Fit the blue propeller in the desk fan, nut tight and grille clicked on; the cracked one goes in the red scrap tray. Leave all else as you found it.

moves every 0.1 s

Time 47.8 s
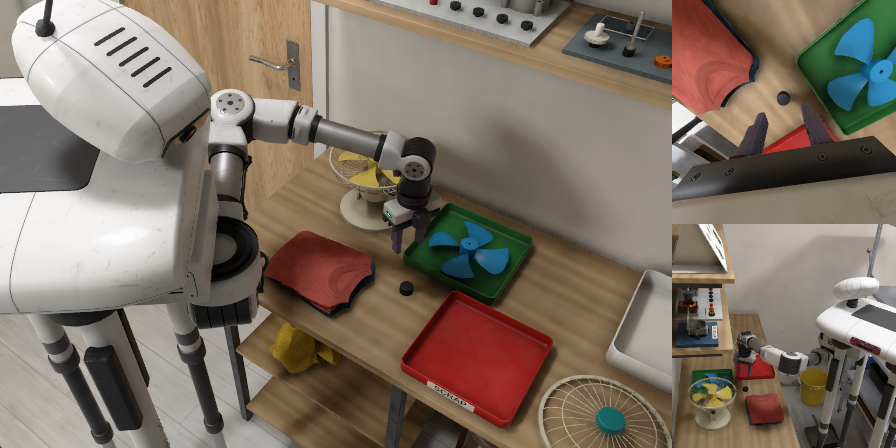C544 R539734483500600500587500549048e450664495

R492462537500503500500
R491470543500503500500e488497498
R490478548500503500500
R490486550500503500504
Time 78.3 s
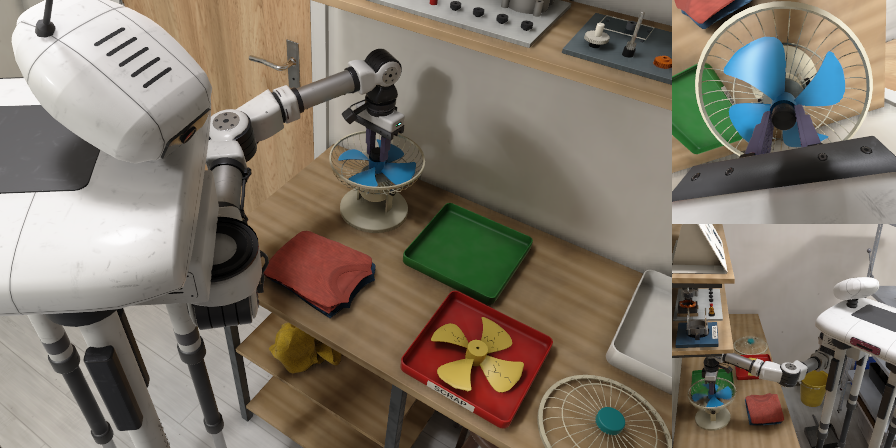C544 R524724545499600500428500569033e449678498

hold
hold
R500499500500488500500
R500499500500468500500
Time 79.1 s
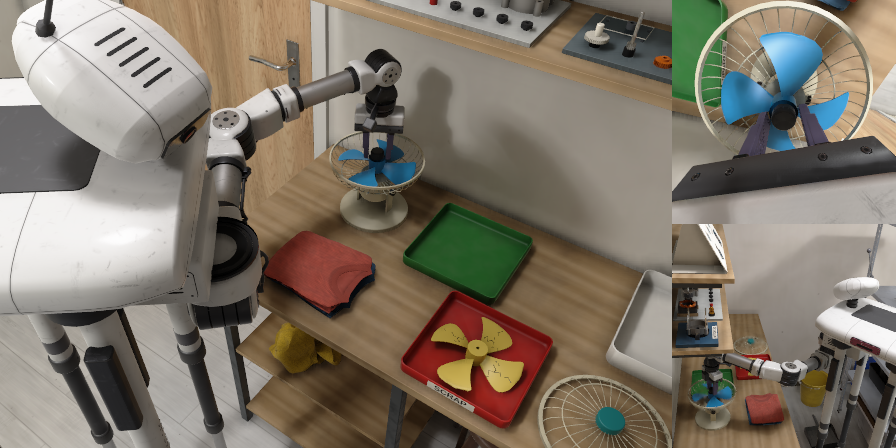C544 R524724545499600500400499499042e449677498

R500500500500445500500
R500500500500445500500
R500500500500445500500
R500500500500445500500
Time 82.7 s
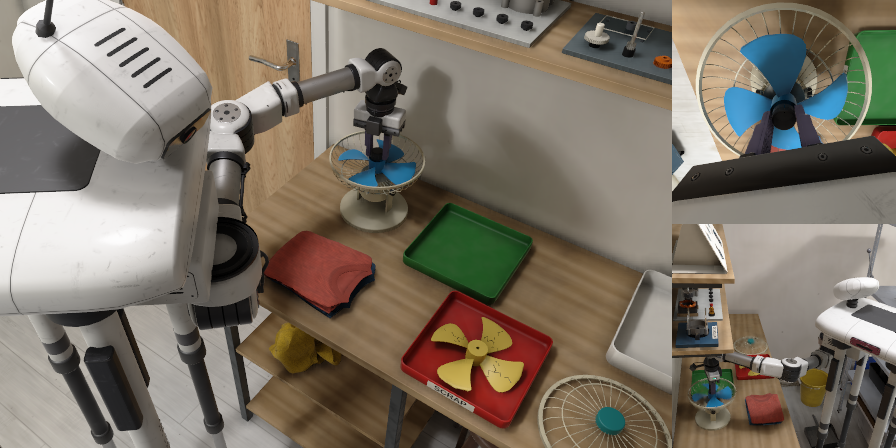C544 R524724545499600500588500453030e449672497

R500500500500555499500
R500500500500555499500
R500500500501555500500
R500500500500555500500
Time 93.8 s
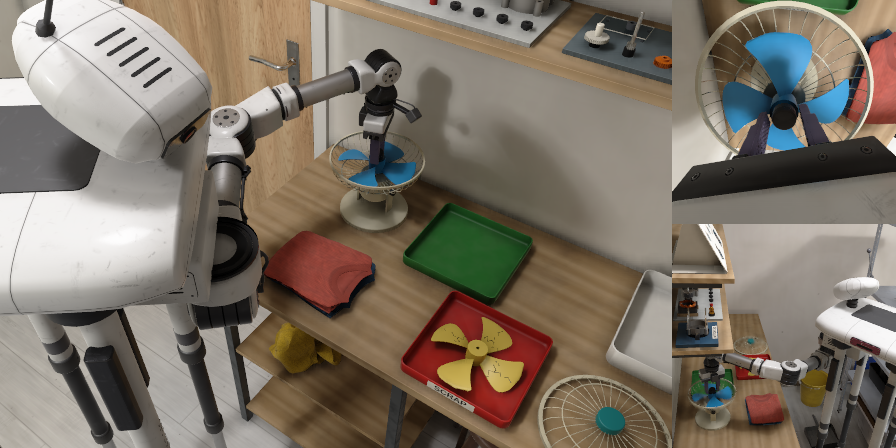C544 R524725545499600500471500404042e448675497

R500500500500445500500
R500500500500445500500
R500500500500445500500e500499500
R500499500500445500500
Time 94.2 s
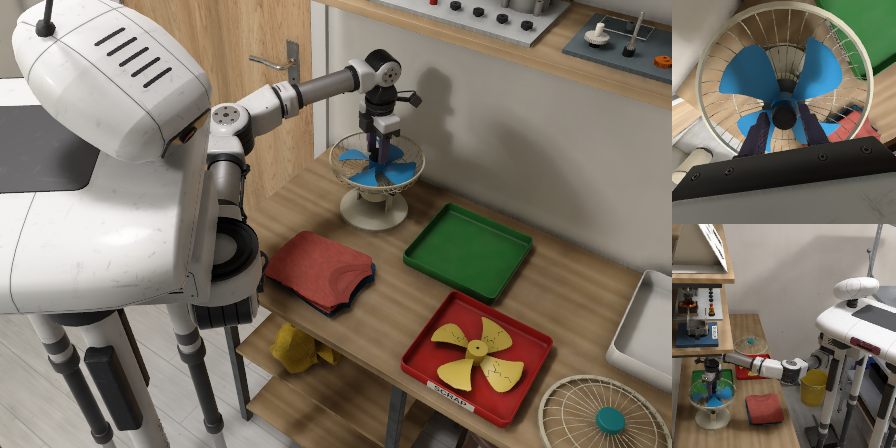C544 R524724545499600500555500416042e448674497

R500500500500446500500
R500500500500446500500
R500500500499445500500
R500500500499445500500
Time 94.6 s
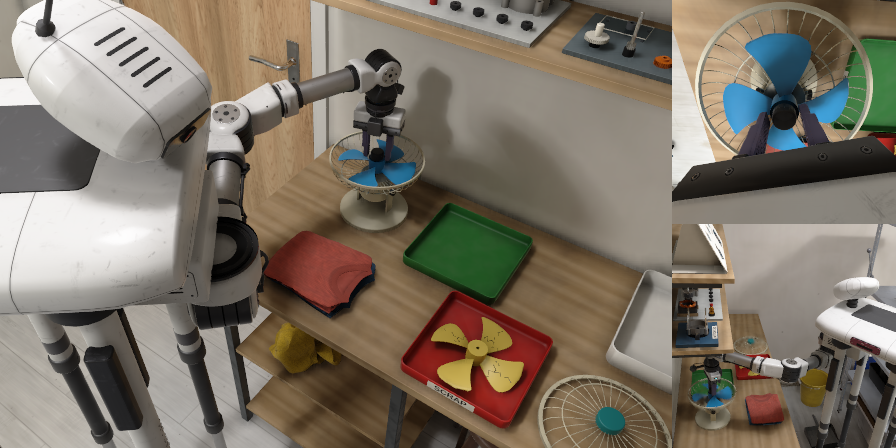C544 R524724545499600500598500478042e448672497

R500500500500445500500
R500500500500445500500
R500500500500445500500
R500500500500457500500
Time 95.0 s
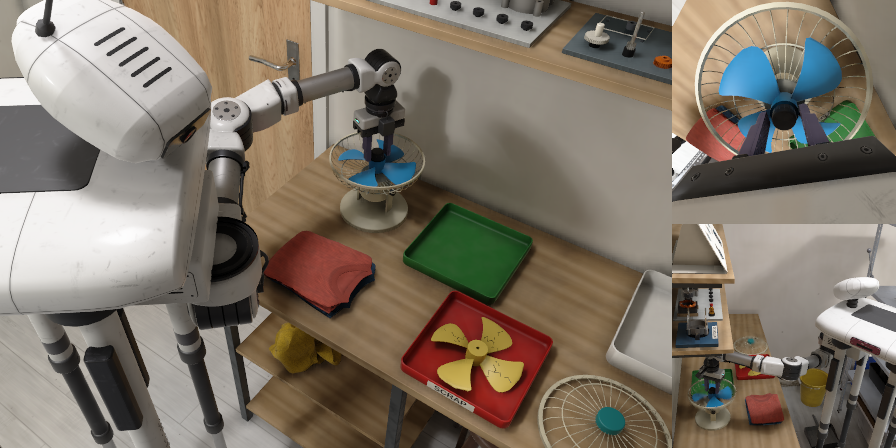C544 R524724545500600500585500553042e448670496

R500500499500477500500
hold
R500500500
R500500500500501500460
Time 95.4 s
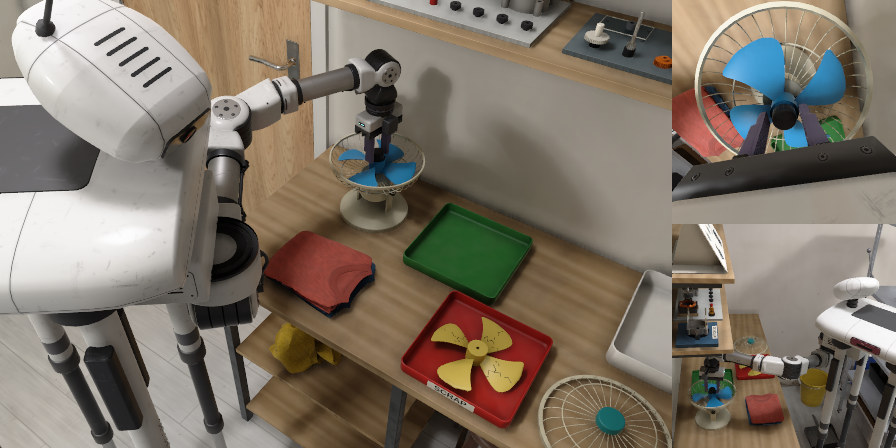C544 R524724545500600500572500569042e448669496

R500500500500500500460
R500500500500500500460
R500500500500500500463
R500500500
hold
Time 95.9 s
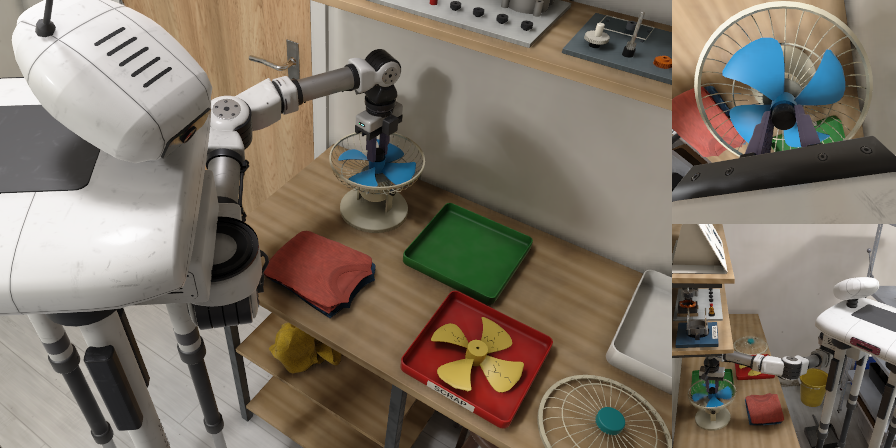C544 R524724545500600500572500569030e448669496

R500500500500512500500
R500500500500532500500
R500500500500547500500
R500500500500552500500
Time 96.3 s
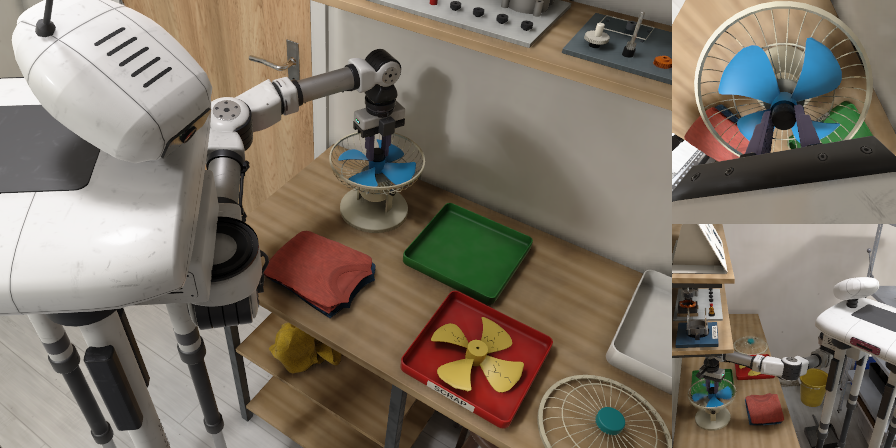C544 R524724545500600500593500538030e448670496

R500500500501553500500
R500500500501554500500
R500500500500554500500
R500500500500553500500
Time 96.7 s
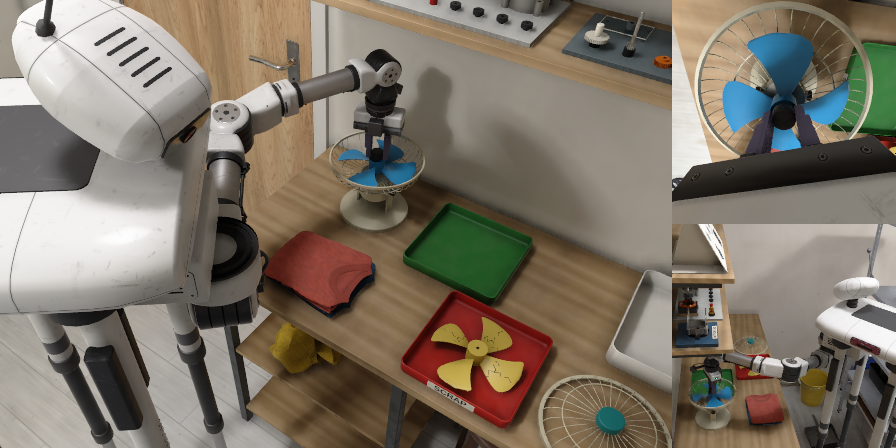C544 R524724545499600500593500464030e448672497

R500500500500553500500
R500500500500554499500
R500500500500554499500
R500500500501554500500
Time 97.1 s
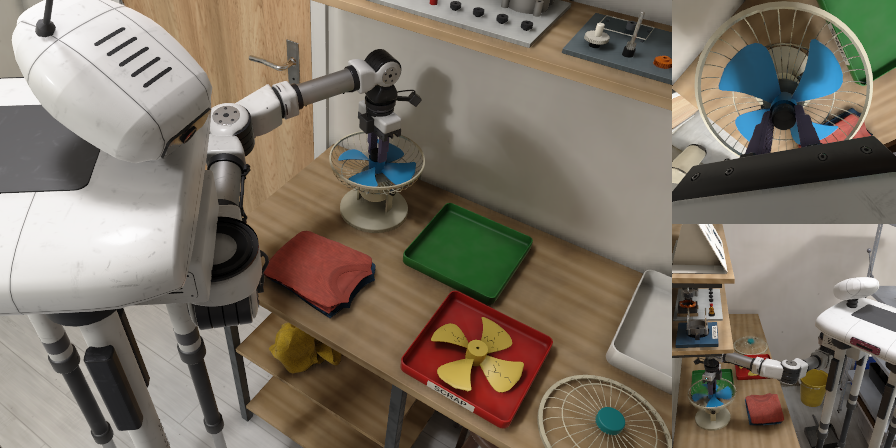C544 R524725545500600500543500410030e448674497

R500500500501553500500
R500500500500553500500
R500500500500554500500
R500500500500554499500
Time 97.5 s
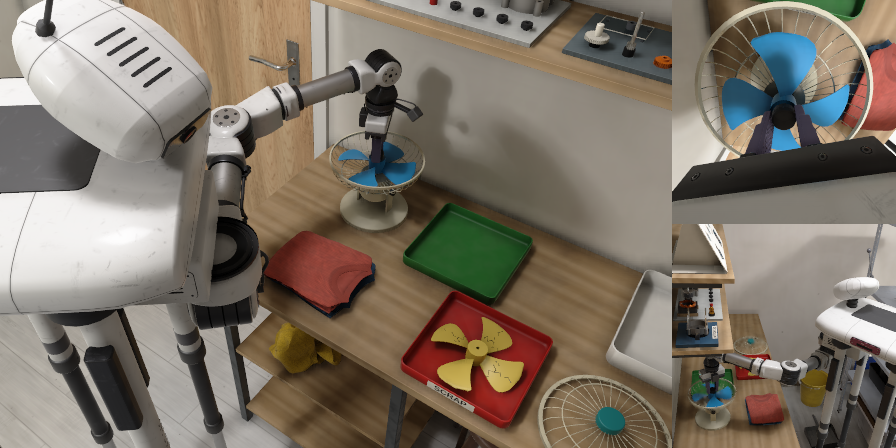C544 R524725545499600500469500405030e449675497

R500500500500553499500
R500500500501553500500
R500500500501554500500
R500500500501554500500
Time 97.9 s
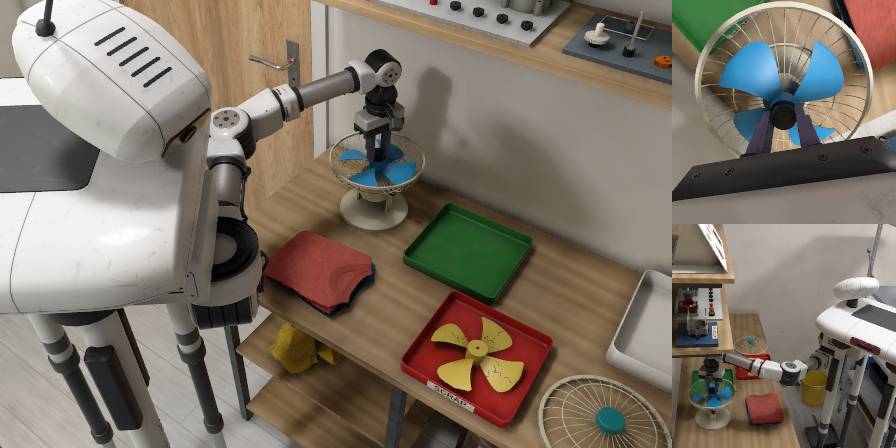C544 R524725545499600500412499452030e449677498

R500500500501554499500
R500500500500553499500
R500500500500542499500
R500500500500523499500
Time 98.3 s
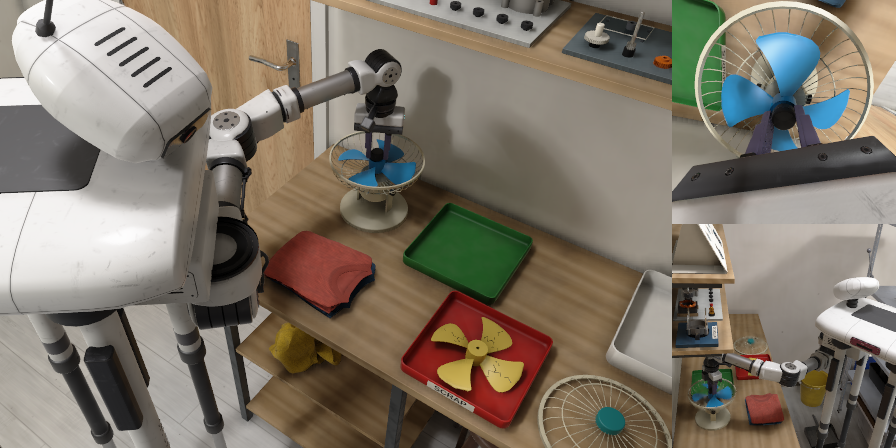C544 R524725545499600500402499520030e449677498

hold
hold
hold
R500500500500501500514
hold
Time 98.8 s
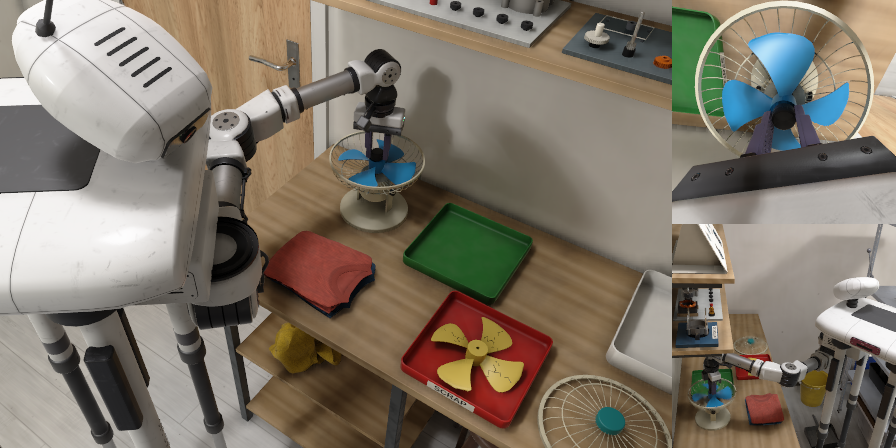C544 R524725545500600500403500525030e449678498

hold
hold
hold
hold
R500495500
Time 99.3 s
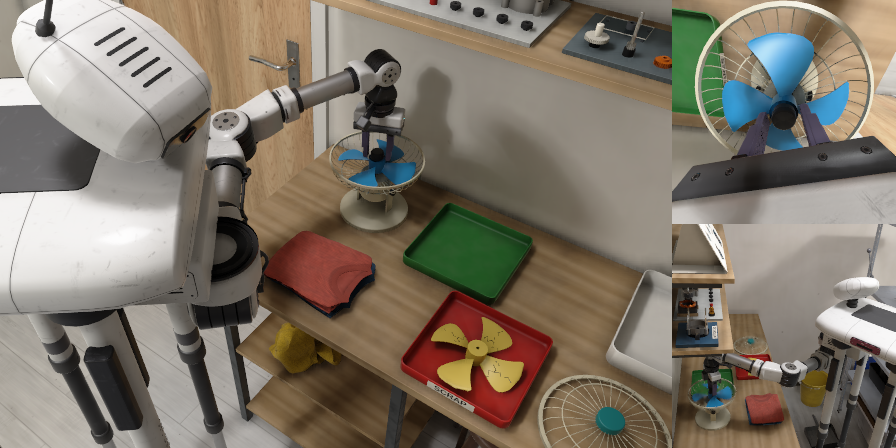C544 R524725545500600500403500526044e449678498

R501485498
R506480490
R514484478
R522492466500500500503
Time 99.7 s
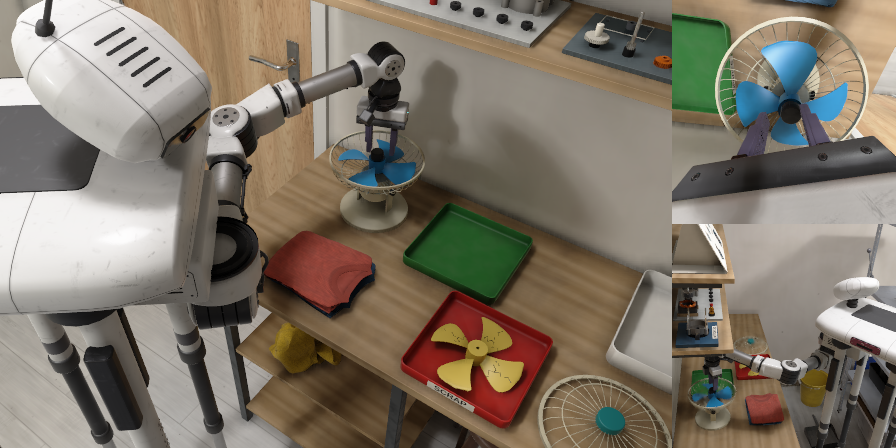C544 R527718541500600500403500526044e449674497

R527496457
R530497453
R531497452e515499500
R531499452e518500500
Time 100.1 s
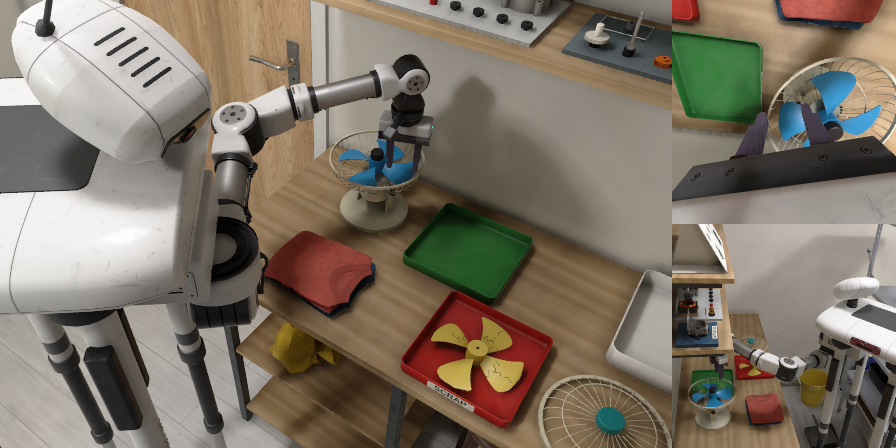C544 R539717522500600500403500526047e454673497

R530500452e522501500
R530500452
R531500452
R531500452500500500503
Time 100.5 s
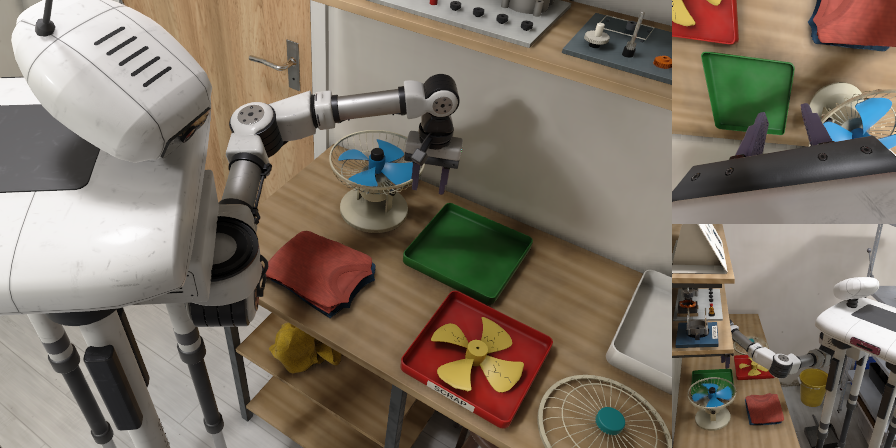C544 R552717503500600500403500526047e463673497

R531500452
R530500452499500500504
R530500452499500500500
R531500452
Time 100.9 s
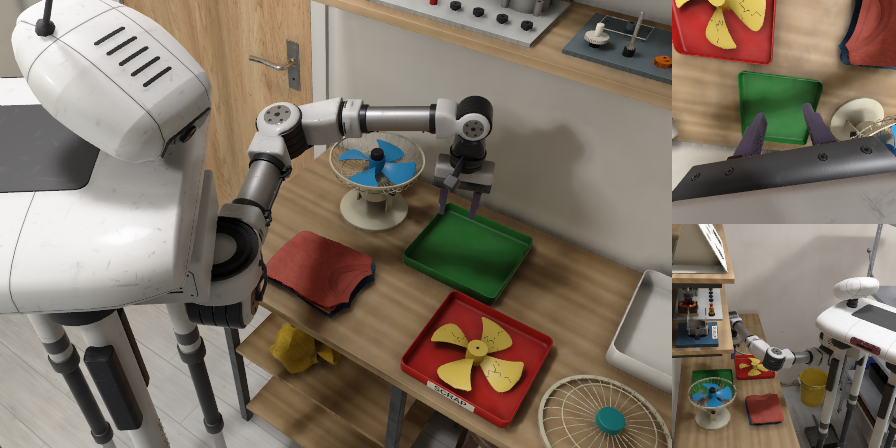C544 R563717486500600500403500526051e477671494

R531500452
R531501452
R530500452
R530500452500500500503
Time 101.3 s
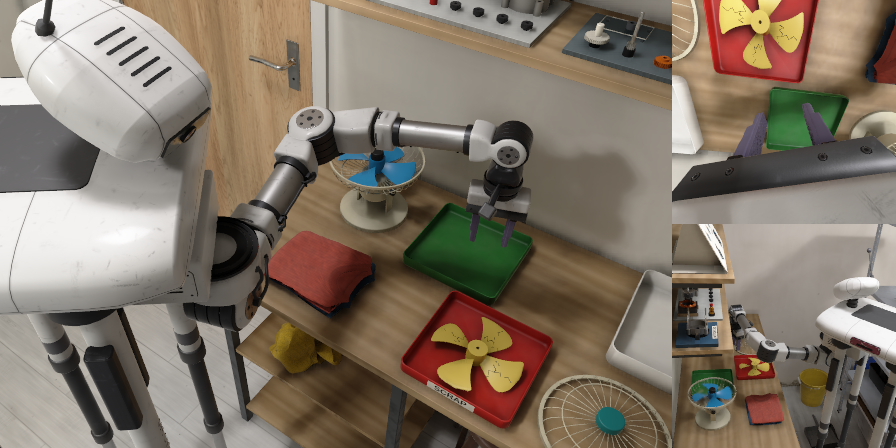C544 R578717464500600500403500526051e492670489

R531500452
R531500452500500500504
R531500452
R530500453500500499504
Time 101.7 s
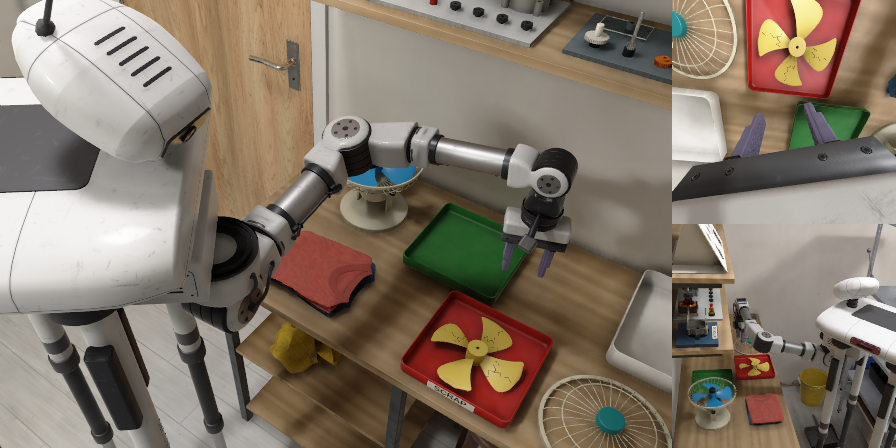C544 R591717444499600500403499526055e509669479

R531500453
R531500452
R531500451
R530502452
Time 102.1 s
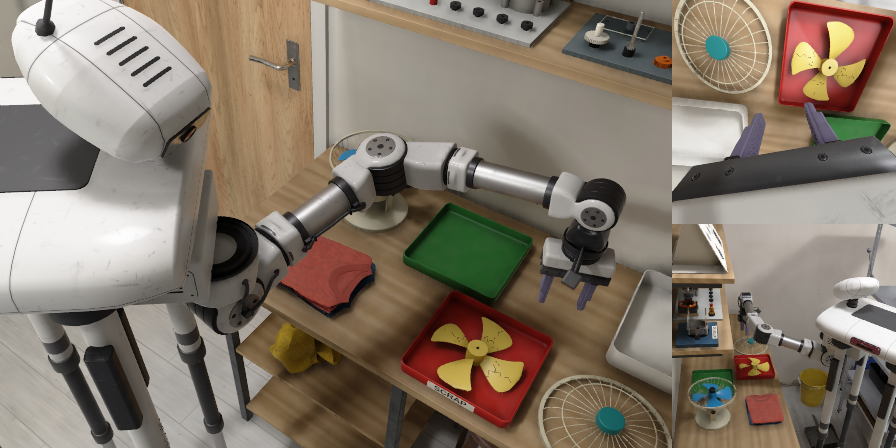C544 R604717425500600500403499526056e524669464

R530504453
R530510454499500500504
R529516454
R527525458
